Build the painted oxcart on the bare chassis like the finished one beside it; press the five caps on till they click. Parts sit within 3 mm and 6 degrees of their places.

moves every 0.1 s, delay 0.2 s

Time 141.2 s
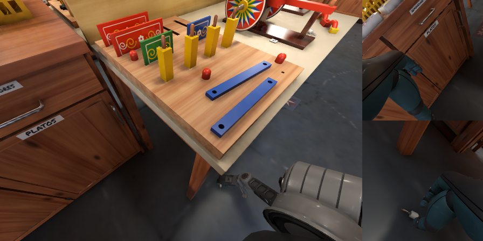C555 R575760297500600500404500528013t515527624i515566625m506544575r490540567e608638244 L387563202500600501533501406096t515512623i521394624m504394625r487393622e417578119 E452555

R500502500501498500500
R500505500501495500500
R499506500500494500500
R499506501500496500500
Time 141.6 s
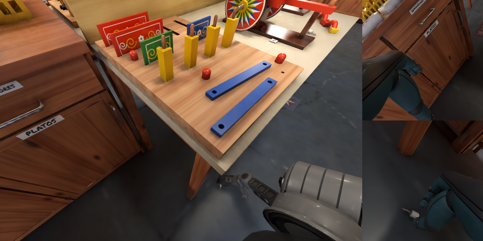C555 R575761296500600501403500525013t515527624i515566625m506544575r490540567e608638245 L387563202500600501533501406096t515512623i521394624m504394625r487393622e417578119 E452555

R500506500
R500506499
R500506499
R500505500
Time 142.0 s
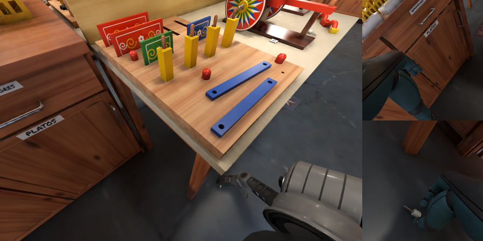C555 R575763297500600501402500521013t515527624i515566625m506544575r490540567e606639247 L387563202500600501533501406096t515512623i521394624m504394625r487393622e417578119 E452555

R499505500
R499505500
R500506500
R500500500
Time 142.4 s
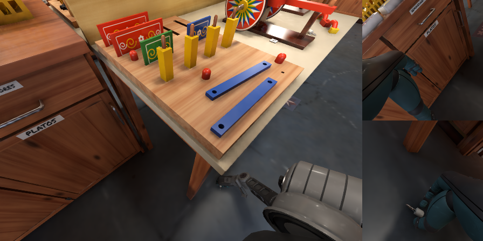C555 R575765296500600501402500521013t515527624i515566625m506544575r490540567e603641249 L387563202500600501533501406096t515512623i521394624m504394625r487393622e417578119 E452555

hold
hold
hold
hold
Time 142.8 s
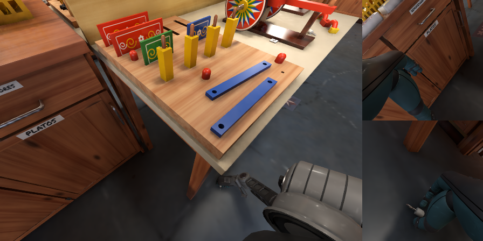C555 R575765297500600501402500521013t515527624i515566625m506544575r490540567e604641249 L387563202500600501533501406096t515512623i521394624m504394625r487393622e417578119 E452555

hold
Rt500505500i500496500
hold
Ri500496500
Rt500505500i500496500
Rt500505500i500496500
Rt500505500i500496500
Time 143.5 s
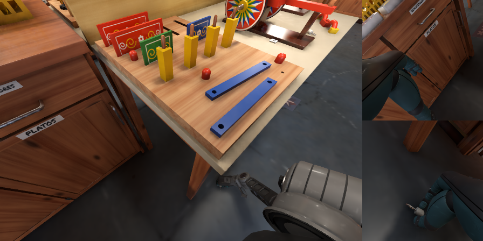C555 R575765297500600501402500521007t515531625i516562625m506543575r490540567e603641249 L387563202500600501533501406096t515512623i521394624m504394625r487393622e417578119 E452555

Rt500506500i501495500
Rt500504499i500499500
Rt500506498i500496499m500500499r500500499
Rt500510497i501492497m500500497r500500497
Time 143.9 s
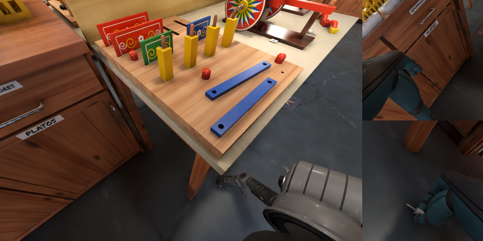C555 R575765297500600501402500521003t515533625i516559626m506543575r490540567e604641249 L387564202500600501533501406096t515512623i521394624m504394625r487393622e417578119 E452555

Rt501512496i502488496
Rm500500497r500500497
Rt501513496m500500497r500500497
Rm500500497r500500497
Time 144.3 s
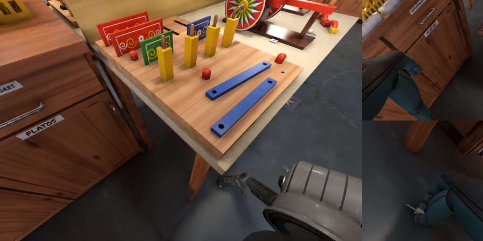C555 R575765297500600501402500521001t515535625i516558625m506544572r490540564e604641249 L387564202500600501533501406096t515512623i521394624m504394625r487393622e417578119 E452555

Rm500500497r500500497
hold
Rm500500497r500501497
R500500500
R500499500
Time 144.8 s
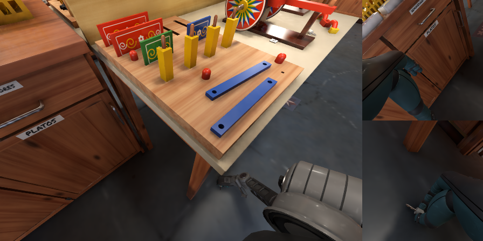C555 R575765297500600501402500521001t515535624i516558625m506544568r490540560e604641249 L387563202500600501533501406096t515512623i521394624m504394625r487393622e417578119 E452555

R500496500t502512496i502488496m500500497r500501498
R501493500
R501490500
R500486500m500501498r500501499
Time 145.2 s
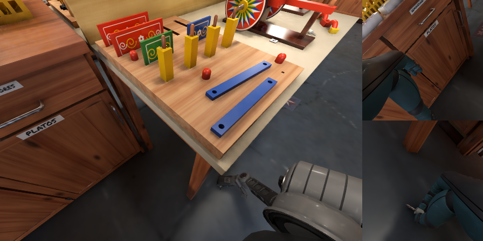C555 R575764297500600501402500521001t515535624i516558625m507544566r490541557e604641248 L387563202500600501533501406096t515512623i521394624m504394625r487393622e417578119 E452555

R500484500
R500489500
hold
R499499500
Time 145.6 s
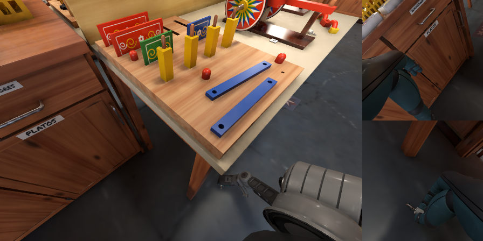C555 R575758297500600501402500521002t515535624i516558625m507545563r490543556e610637245 L387563202500600501533501406096t515512623i521394624m504394625r487393622e417578119 E452555

hold
R500499500
R503488501
R508474503500501500500
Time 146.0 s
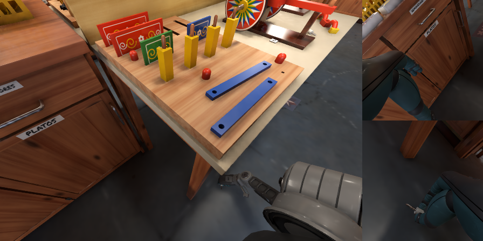C555 R575758297500600501402500521002t515535624i516558625m507545563r490543556e610637245 L387563202500600501533501406096t515512623i521394624m504394625r487393622e417578119 E452555

R518462508500503500500
R527454513500505500500
R530450515500505500500
R531449516500506501500
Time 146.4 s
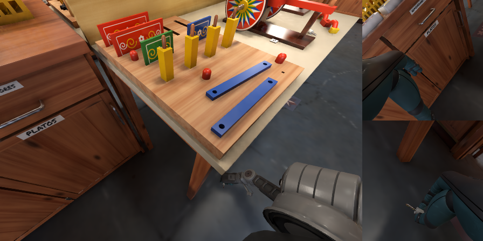C555 R578748298500600501403500523002t515535624i516558625m507545563r490543556e618630241 L387563202500600501533501406096t515512623i521394624m504394625r487393622e417578119 E452555

R531449516499506501500
R530449516500507500500e516473486
R530449516500507500500e501486474
R532449514500507501500e493493472
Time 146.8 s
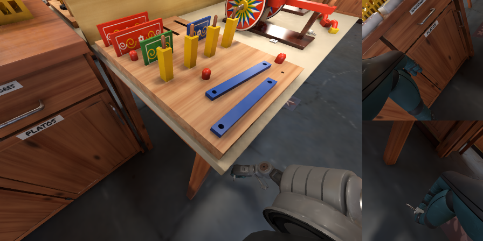C555 R593723305500600500405500532002t515535624i516558625m507545563r490543556e631613235 L387563202500600501533501406096t515512623i521394624m504394625r487393622e417578119 E452555

R532449513500507500500e500487482
R532449515500507500500e507481490
R532449517500507500500e500492490
R532449517500506500500e489509489
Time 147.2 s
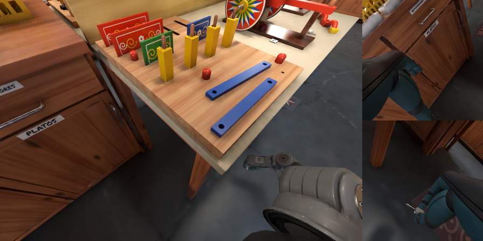C555 R604703311500600500409500541002t515535624i516558625m507545563r490543556e631610228 L387563202500600501533501406096t515512623i521394624m504394625r487393622e417578119 E452555

R529451514500506501500e485518493
R526454512499505501500e487519500
R519462509499504500500e490516503
R512471506e493511502
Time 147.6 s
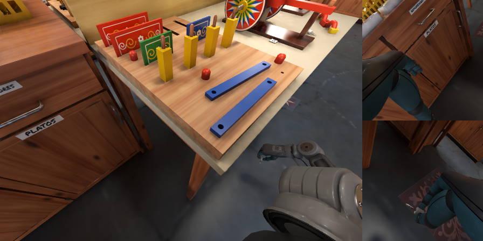C555 R618681318500600500413499549002t515535624i516558625m507545563r490543556e628610224 L387564202500600501533501406096t515512623i521394624m504394625r487393622e417578119 E452555

R505484502500501500500e496506501
hold
R499500499
hold
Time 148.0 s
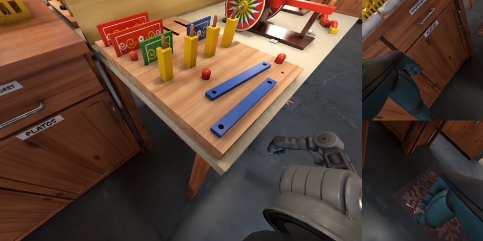C555 R623668320499600500415500553002t515535624i516558625m507545563r490543556e625615224 L387564202500600501533501406096t515512623i521394624m504394625r487393622e417578118 E452555

hold
R501498501 L500499500
R500496500e500496500 L500496500e500496500
R499493499e499492500 L500492500e500492500
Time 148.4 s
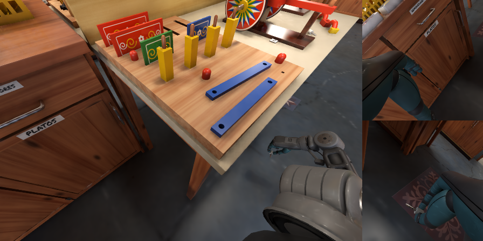C555 R623668320499600500415500553002t515535624i516558625m507545563r490543556e625615225 L387564202500600501533501406096t515512623i521394624m504394625r487393622e417578119 E452555

R500490500e499489500 L500488500e500489500
R500487500e500486500 L500486500e500486500
R500483500e500483500 L500483500e500483500
R500480500e500480500 L500480500e500480500
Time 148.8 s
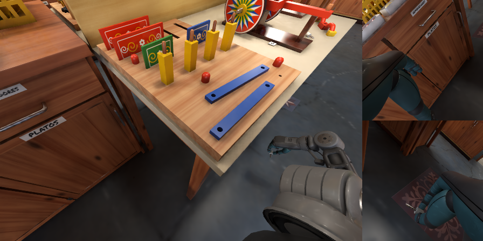C555 R623668320499600500415500553002t515535624i516558625m507545563r490543556e625615225 L387563202500600501533501406096t515512623i521394624m504394625r487393622e417577119 E452555

R500477500e500478500 L500477500e500478500
R500475500e501477500 L500475500e499475500
R500475500e501478499 L500475500e499475500
R500477500e501479500 L500477500e499478501
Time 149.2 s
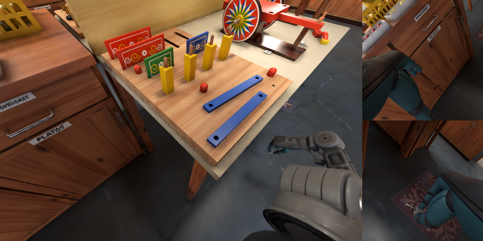C555 R623667320499600500415500553002t515535624i516558625m507545563r490543556e625615224 L387563201500600501533501406096t515512623i521394624m504394625r487393622e417578119 E452555

R500479500e500480500 L500479500e500480501
R500480500e500480500 L500480501e500480500
R500480500e500480500 L500480501e500480500
R500481500e500480500 L500481500e500481500
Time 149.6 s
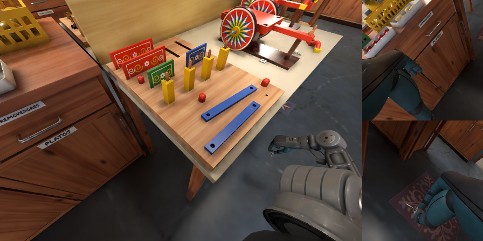C555 R623666320499600500415500553002t515535624i516558625m507545563r490543556e625615224 L387562201500600501533501406096t515512623i521394624m504394625r487393622e417577119 E452555

R500480500e500480500 L500481500e500480500
R500481500e500480500 L500481500e500480500
R500480500e500480500 L500479500e500479500
R500480500e500480500 L500480500e500480500
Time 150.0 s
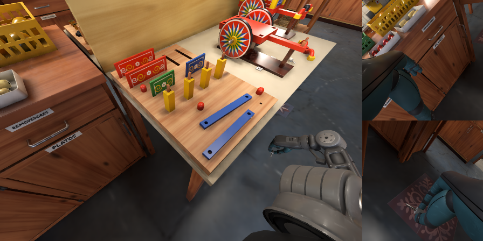C555 R623666320499600500415500553002t515535624i516558625m507545563r490543556e625615224 L387562202500600501533501405096t515512623i521394624m504394625r487393622e417577119 E452555

R500480500e500480500 L500480500e500480500
R500481500e499480500 L500481500e500480500
R500479500e500479500 L500479500e500479500
R500479500e500479500 L500479500e500479500
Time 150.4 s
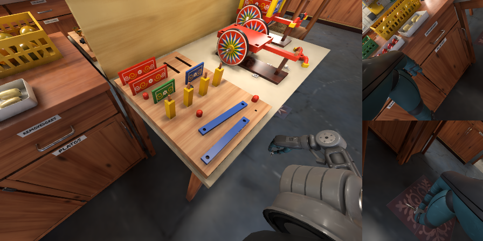C555 R623666320499600500415500553002t515535624i516558625m507545563r490543556e625615224 L387562202500600501533501406096t515512623i521394624m504394625r487393622e417577119 E452555

R500480500e500480500 L500480500e500480500
R500480500e500480500 L500480500e500480500
R500480500e500480500 L500480500e500480500
R500480500e500480500 L500480500e500480500
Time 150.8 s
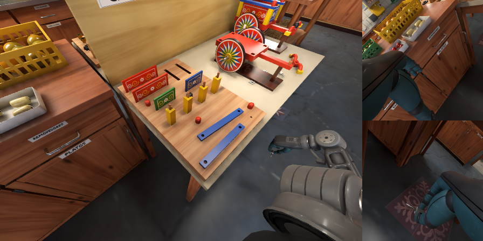C555 R623666320499600500415500553002t515535624i516558625m507545563r490543556e625615224 L387562202500600501533501406096t515512623i521394624m504394625r487393622e417577119 E452555

R500481500e500480500 L500481500e500480500
R500479500e500480500 L500479500e500479500
R500479500e500480500 L500479500e500479500
R500480500e500480500 L500480500e500480500
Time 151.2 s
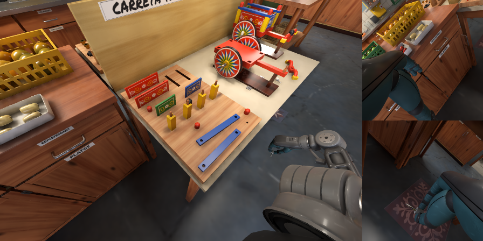C555 R623666320499600500415500553002t515535624i516558625m507545563r490543556e625615224 L387562202500600501533501406096t515512623i521394624m504394625r487393622e417577119 E452555

R500482500e500480500 L500482500e500481500
R500480500e500480500 L500480500e500480500
R500480500e500480500 L500480500e500480500
R500480500e500480500 L500480500e500480500
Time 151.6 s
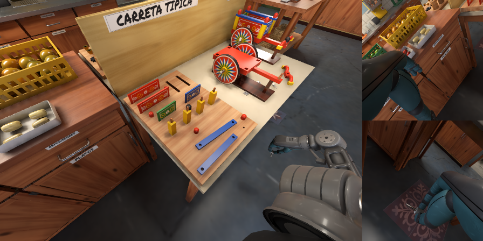C555 R623666320499600500415500553002t515535624i516558625m507545563r490543556e625614224 L387562202500600501533501406096t515512623i521394624m504394625r487393622e417576119 E452555

R500480500e500480500 L500480500e500480500
R500479500e500480500 L500479500e500480500
R500480500e500480500 L500480500e500480500
R500481500e500480500 L500481500e500481500
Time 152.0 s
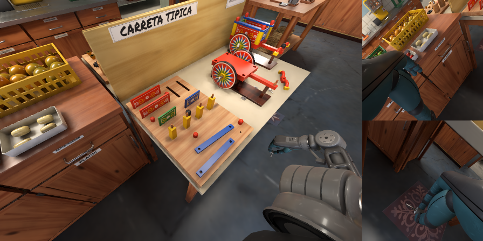C555 R623666320499600500415500553002t515535624i516558625m507545563r490543556e625615224 L387562202500600501533501406096t515512623i521394624m504394625r487393622e417577119 E452555

R500481500e500480500 L500481500e500480500
R500480500t502511497i502487495e500480500 L500480500e500480500
R500480500e500480500 L500480500e500480500
R500480500e500480500 L500480500e500480500
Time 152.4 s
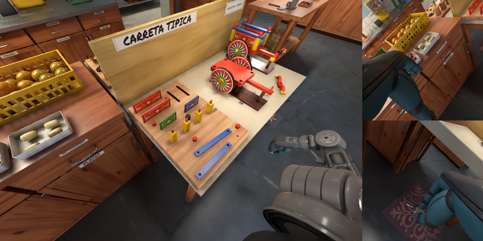C555 R623666320499600500415500553002t515535624i516558625m507545563r490543556e625614224 L387562202500600501533501406096t515512623i521394624m504394625r487393622e417576119 E452555

R500480500e500480500 L500480500e500480500
R500480500e499480500 L500480500e500480500
R500482500e499480500 L500482500e501482500
R500486500e499482500 L500486500e501485499
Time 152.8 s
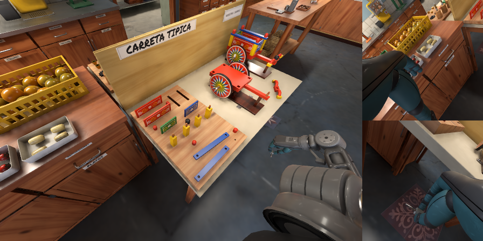C555 R623666320499600500415500553002t516534625i516557625m507545563r490543556e625615224 L387562202500600501533501405096t515512623i521394624m504394625r487393622e417577119 E452555

R500490500t501513496i502489496e499487500 L500490500e501488500
R500492500e499492500 L500492500
R500495500e500496500 L500495500
L500498500
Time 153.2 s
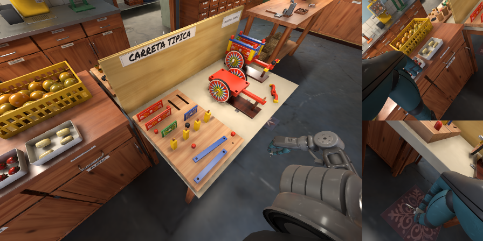C555 R623668320499600500415500553002t516534625i516557625m507545563r490543556e625615225 L387564202500600501533501406096t515512623i521394624m504394625r487393622e417578119 E452555

hold
hold
hold
R500496500e500496500 L500496500e500496500
R500490500e500490500 L500490500e500490500
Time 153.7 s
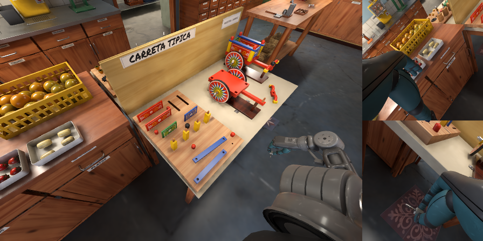C555 R623668320499600500415500553002t516534625i516557625m507545563r490543556e625615225 L387564202500600501533501406096t515512623i521394624m504394625r487393622e417578119 E452555

R500483500e500483500 L500483500e500483500
R500477500e501479500 L500477500e499478500
R500474500e501478499 L500474500e499475501
R500477500e501479500 L500476500e499477500
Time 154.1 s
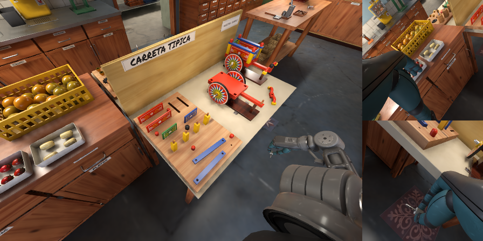C555 R623668320499600500415500553002t516534625i516557625m507545563r490543556e625617224 L387563202500600501533501406096t515512623i521394624m504394625r487393622e417579119 E452555

R500480500e500480500 L500479500e500479500
R500479500e500480500 L500479500e500479500
R500479500e500480500 L500480500e500480500
R500481500e500480500 L500481500e500481500
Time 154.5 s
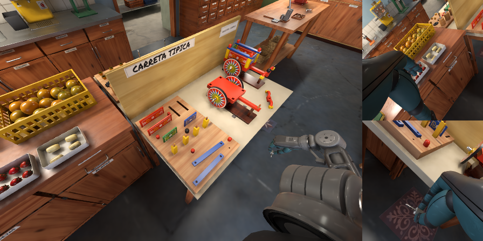C555 R623666320499600500415500553002t516534625i516557625m507545563r490543556e625615224 L387562202500600501533501406096t515512623i521394624m504394625r487393622e417576119 E452555

R500481500e500480500 L500481501e500481500
R500480500e500480500 L500480500e500480500
R500480500e500480500 L500480500e500480500
R500483500e499481500 L500483500e501483500
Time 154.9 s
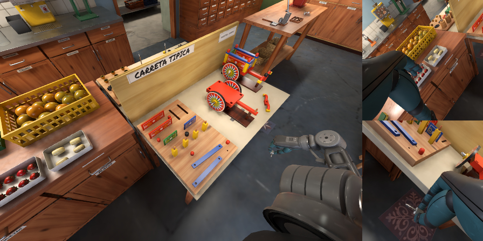C555 R623666320499600500415500553002t516534625i516557625m507545563r490543556e625615224 L387562202500600501533501406096t515512623i521394624m504394625r487393622e417577119 E452555

R500490500e498485500 L500490500e501488499
hold
hold
L500499500
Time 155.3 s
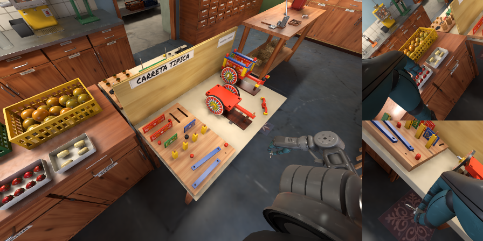C555 R623668320499600500415500553002t516534625i516557625m507545563r490543556e625616225 L387564202500600501533501406096t515512623i521394624m504394625r487393622e417578119 E452555

hold
hold
R494493506500502500500e495507502
R486488513500505500500e491515506
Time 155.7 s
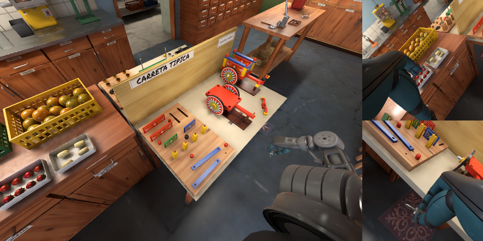C555 R623668320499600500415500553002t516534625i516557625m507545563r490543556e625615225 L387563202500600501533501406096t515512623i521394624m504394625r487393622e417578119 E452555

R474495523500508500500e490518511
R465506531500510499500e491519515
R459511536501513499500e494516518
R457512537501515499500e495514519
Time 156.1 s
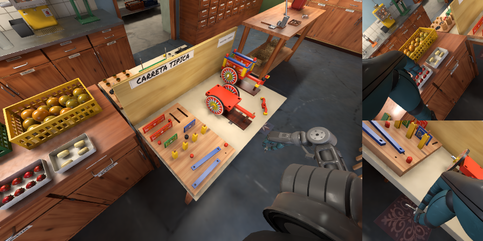C555 R613667330500600500421500562002t516534625i516557625m507545563r490543556e621623229 L387564202500600501533501406096t515512623i521394624m504394625r487393622e417578119 E452555

R458512537501515500500
R458512537501514500500
R460513535501513499500e490516527
R464514531501511499500
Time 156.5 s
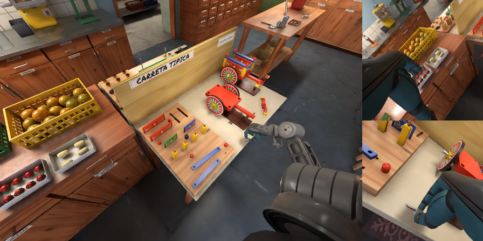C555 R597672344500600501435500576002t516534625i516557625m507545563r490543556e619628236 L387563202500600501533501406096t515512623i521394624m504394625r487393622e417578119 E452555

R477518519500508500500
R489520508500504500500
R498514501
R501505500501501500500
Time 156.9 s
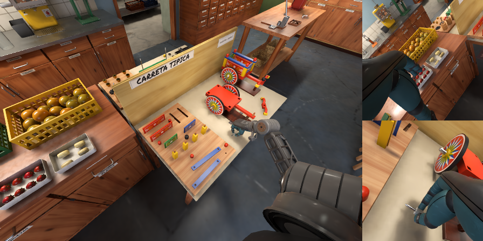C555 R584680355502600501446500584002t516534625i516557625m507545563r490543556e613635247 L387563202500600501533501406096t515512623i521394624m504394625r487393622e417578119 E452555

hold
hold
hold
R500501500
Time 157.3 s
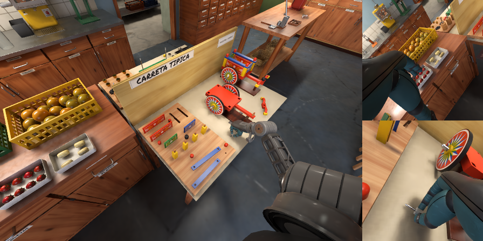C555 R584681355502600501447500585002t516534625i516557625m507545563r490543556e612636246 L387563202500600501533501406096t515512623i521394624m504394625r487393622e417578119 E452555

R500503500
R500505500
R500506500
R500505499
R500500500i502490497
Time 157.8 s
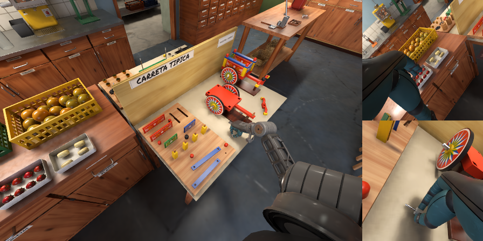C555 R584682355502600502447500585002t516534625i516557625m507545563r490543556e612636246 L387563202500600501533501406096t515512623i521394624m504394625r487393622e417578119 E452555

hold
R500500500
hold
hold
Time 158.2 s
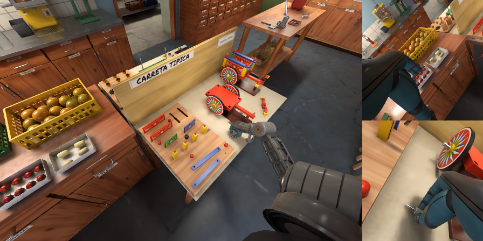C555 R584683355502600501447500585002t516534625i517558625m507545563r490543556e612636246 L387563202500600501533501406096t515512623i521394624m504394625r487393622e417578119 E452555

hold
Rt501511497i501491497
Rt500505499i500496499
Rt500499500i500501500
Rt500497500i500503500
R500500499t500495500i500505500
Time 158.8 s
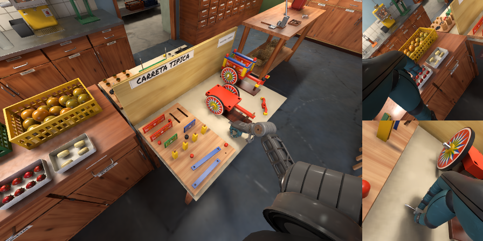C555 R584683355502600502447499585003t516533625i517559626m507545563r490543556e612636246 L387563202500600501533501406096t515512623i521394624m504394625r487393622e417578119 E452555

Rt500492500i499508500m500499504r500499504
Rt500495500i499506500m500499506r500498506
Rr500497507
Ri499501500m500500506r500499506
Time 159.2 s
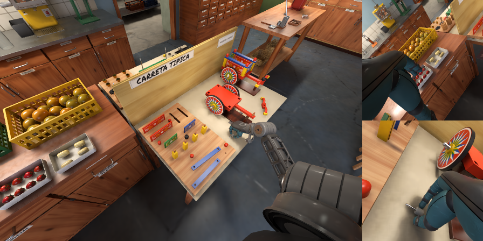C555 R584683355502600501447500585013t516527625i516566626m507544566r490542559e612636246 L387563202500600501533501406096t515512623i521394624m504394625r487393622e417578119 E452555

Rm500501504r500500504
Rr500500503
Rm499500502
hold
